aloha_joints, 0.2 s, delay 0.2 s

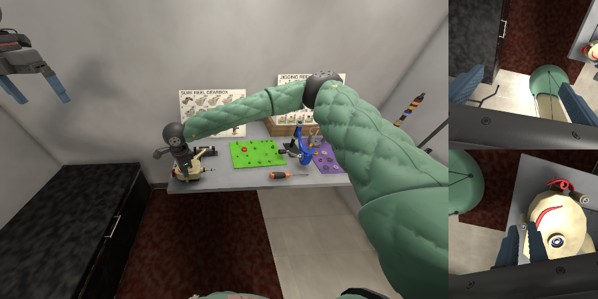R joints 95 15 -106 111 -91 74 159, 585 138 891, 0 0 -100, 90 44 0, 14. L joints 128 76 -106 112 106 -106 38, 603 499 1233, 0 0 -100, 0 -100 0, 110. Torso joints 650. Base. Head -4 41. Camera 129 -2 1419, 75 -5 -66, -7 -100 0
[2.226, 1.324, -1.845, 1.963, 1.859, -1.850, 0.657, 1.00, 1.652, 0.258, -1.857, 1.940, -1.590, 1.292, 2.784, 0.13, 0.650, 0.000, 0.000, 0.000, -0.070, 0.724]

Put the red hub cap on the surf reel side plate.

[2.227, 1.322, -1.844, 1.962, 1.860, -1.851, 0.658, 1.00, 1.679, 0.344, -1.863, 1.938, -1.566, 1.295, 2.293, 0.13, 0.649, 0.000, 0.000, 0.000, -0.069, 0.724]
